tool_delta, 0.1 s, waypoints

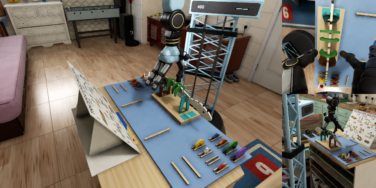R 147 417 736, 6 99 -10, -86 0 -50, 69, tips 0 -48 176, 30 120 160, 0 45 178, -30 119 162. Base. Camera 1348, 0 56 83, 100 1 0

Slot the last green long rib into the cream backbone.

R522498482500499500501i500503498m500500500r500504496 B500500500
